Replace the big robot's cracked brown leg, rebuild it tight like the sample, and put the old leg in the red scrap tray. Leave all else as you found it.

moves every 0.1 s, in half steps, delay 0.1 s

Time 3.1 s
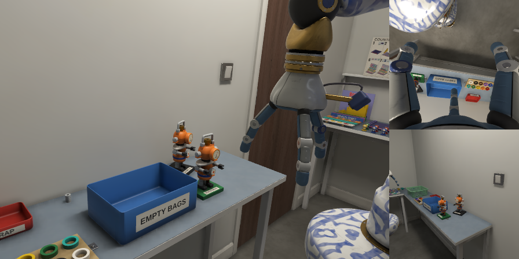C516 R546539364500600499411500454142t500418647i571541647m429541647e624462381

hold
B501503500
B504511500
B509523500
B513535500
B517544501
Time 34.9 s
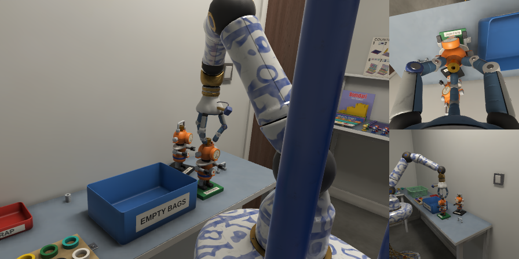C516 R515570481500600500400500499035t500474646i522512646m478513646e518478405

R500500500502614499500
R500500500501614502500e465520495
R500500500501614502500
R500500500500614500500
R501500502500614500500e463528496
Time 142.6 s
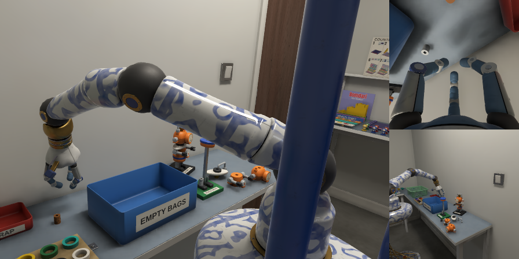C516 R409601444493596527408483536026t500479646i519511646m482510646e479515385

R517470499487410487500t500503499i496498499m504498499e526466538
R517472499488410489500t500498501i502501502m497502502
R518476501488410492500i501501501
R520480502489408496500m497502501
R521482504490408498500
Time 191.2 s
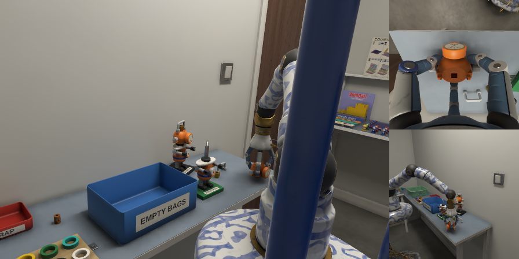C516 R571608512500600500403500474054t500464646i532518646m471516646e571503442

R440430466
R432426460
R428424458
R425426458
R426428459
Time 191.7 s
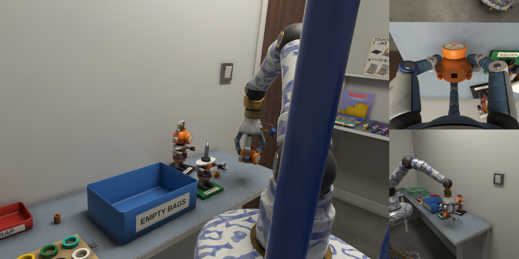C516 R555590503500600500403500474054t500464646i532518646m471517646e563488432

R426428459
R425428461
R423430459
R423432459500500500500
R421438459
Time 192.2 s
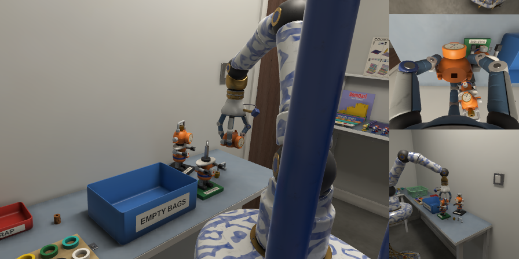C516 R536571492500600500403500474054t500464646i532518646m471517646e556477419

R426454462
R432472467498500501500
R449494475
R464508480
R480516488
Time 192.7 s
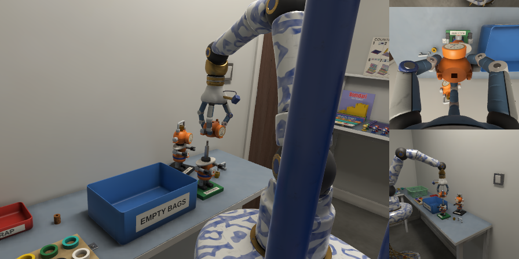C516 R518561482500600500403500474054t500464646i532518646m471517646e550473412

R492514496
R497508500
R500502500
hold
hold
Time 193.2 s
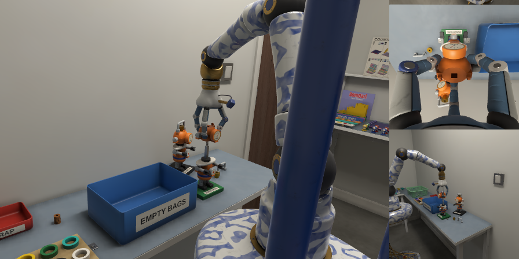C516 R515564481500600500403500474054t500464646i532518646m471517646e549473413

R503498500
R506498501
R506502501i487494496
R503506500
R500508500
R500506500
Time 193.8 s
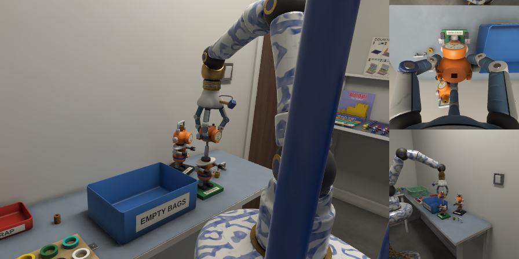C516 R516565481500600500403500474054t500464646i532518646m471517646e549473413

hold
R500500500
hold
hold
R502506499
R502514499
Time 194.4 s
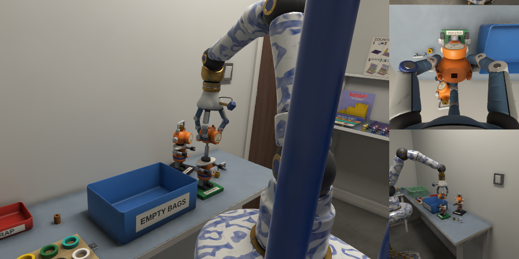C516 R516566481500600500403500474054t500464646i532518646m471517646e549473413

R500518500
R499516498
R499514498
R500514500
R500514500
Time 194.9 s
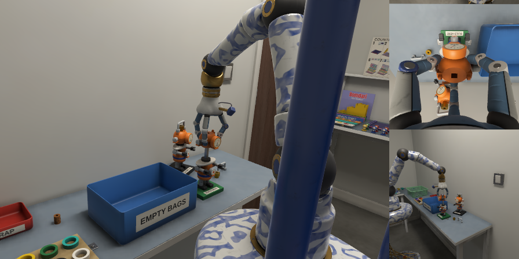C516 R516571481500600500403500474054t500464646i531518646m471517646e549474414

R500514500
R502514499
R502516499
R500516500
R500516500
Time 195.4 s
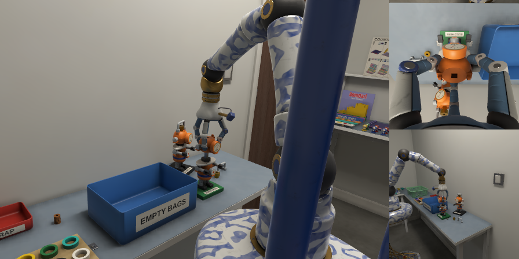C516 R516575481500600500403500474054t500464646i531518646m471517646e549475416

R500516500
R502516499
R500516500
R500516500
R500512500
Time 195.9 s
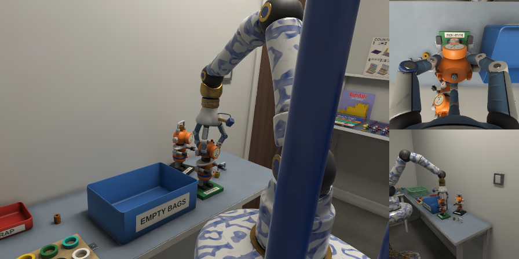C516 R516580481500600500403500474054t500464646i531518646m471517646e548477418

R500510500t500507498i491495498m509495498
Rt500502499i497498499m503498499
Rt500499500i501500500m499500500
Rt500499500i501501500m499501500
Rt500498500i501501500m499501500
Rt500498500i502501500m498501500
Rt500494500i505503500m494504500
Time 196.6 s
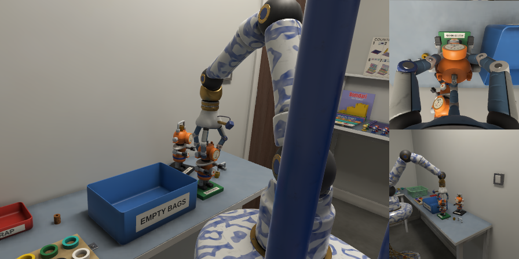C516 R516582481500600500403500474059t500462646i533519646m469518646e548477419

Rt500491500i508504500m491506500
Ri506503500m492505500
Rt500496500
hold
hold
hold
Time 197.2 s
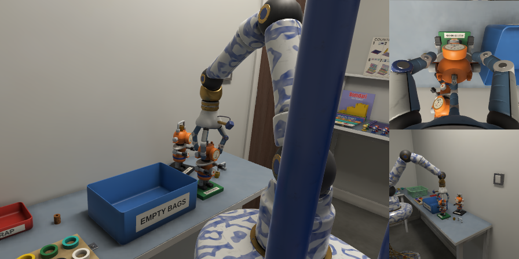C516 R516582481500600500403500474077t500453646i540523646m460523646e548477419

hold
R500488500
R500472500
R500448500
R503434500
R509438505500496500500
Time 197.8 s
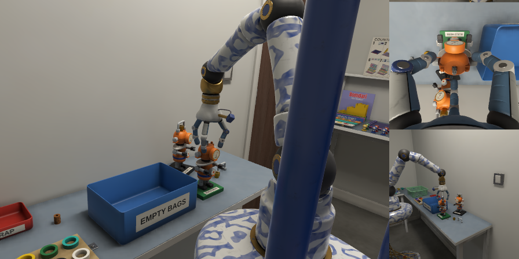C516 R516574481500600500403500474077t500453646i540523646m460523646e548476417

R520454515500494500500t500503500i498499500m502499500
R542480533500490500500t500508500i493496500m507496500
R563506549500486500500t500512500i490494500m510494500
R569536557500484500500t500512500i490494500m510494500
R564560557500484500500t500512500i490494500m510494500
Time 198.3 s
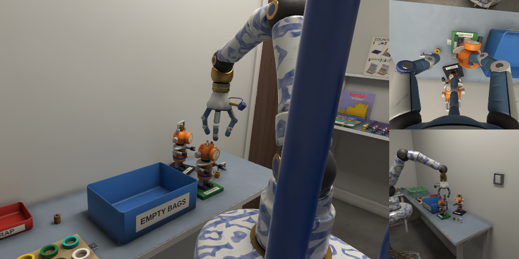C516 R526568489500600500406500466060t500463647i533519646m467519646e552475416

R548580554500484500500t500507500
R532592549500484500500t500503499i495498499m505497499
R513600548502484499500t500501500i499500500m501499500
R499602547502486499500
R484596541502486499500t500504499i496497499m505497499
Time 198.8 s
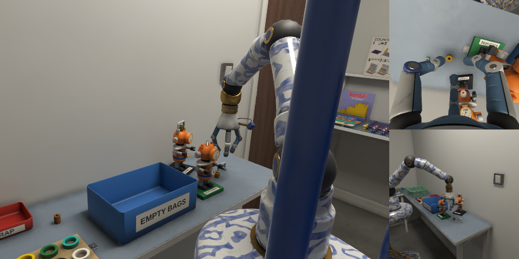C516 R535591503500600499412499453042t500471646i525515646m475515646e556488432

R475584533503488500500t500501500i499499500m501499500
R474560521503492500500m501500500
R479538512503494500500t500504500i495497499m505498499
R489516506t500499500i501500500m500500501
Rt500503499i496498499m505497499
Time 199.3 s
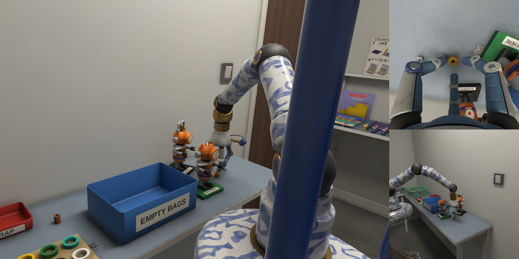C516 R530607509500600500416500446035t500475646i522513646m478513646e553502443

R500500500500500500500t500499501i501501501m499500501
hold
Rt500499501m498501501
hold
R498506501
R498514504
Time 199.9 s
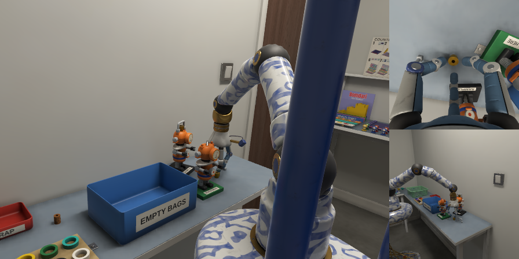C516 R530607509500600500416500446035t500474647i522513646m478513647e553503443

R497524505
R498530504t500503500i498499500m503499500
R500524503t500502499m503499499
R500516500t500506498i494496498m507496497
R500508500t500503500i497498500m502499500
